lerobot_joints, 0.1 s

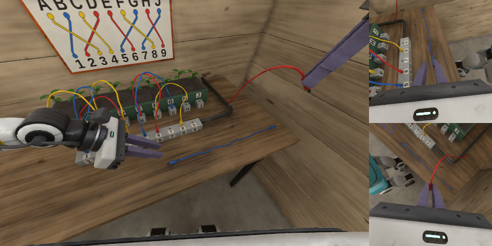R joints 142 63 -109 98 -57 103 -13, 402 -309 318, 9 19 -98, 79 -61 -5, 11. L joints 96 68 -106 136 -87 37 -12, 357 77 100, 17 -69 -71, -97 -25 0, 24. Torso joints 317. Base. Camera 148 -3 464, 67 -3 -74, -4 -100 0
{"right_j1.pos": 141.6, "right_j2.pos": 62.7, "right_j3.pos": -108.8, "right_j4.pos": 98.1, "right_j5.pos": -57.0, "right_j6.pos": 103.1, "right_j7.pos": -12.7, "right_grip.pos": 9, "left_j1.pos": 96.0, "left_j2.pos": 68.0, "left_j3.pos": -105.8, "left_j4.pos": 136.1, "left_j5.pos": -87.0, "left_j6.pos": 36.8, "left_j7.pos": -12.2, "left_grip.pos": 18, "t1.pos": 316.9, "forward.pos": 0.0, "left.pos": 0.0, "turn_left.pos": 0.0}

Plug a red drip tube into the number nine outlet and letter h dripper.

{"right_j1.pos": 142.5, "right_j2.pos": 61.3, "right_j3.pos": -104.0, "right_j4.pos": 95.4, "right_j5.pos": -52.2, "right_j6.pos": 103.8, "right_j7.pos": -17.5, "right_grip.pos": 0, "left_j1.pos": 96.0, "left_j2.pos": 68.0, "left_j3.pos": -105.8, "left_j4.pos": 136.1, "left_j5.pos": -87.0, "left_j6.pos": 36.8, "left_j7.pos": -12.1, "left_grip.pos": 18, "t1.pos": 316.8, "forward.pos": 0.0, "left.pos": 0.0, "turn_left.pos": 0.0}
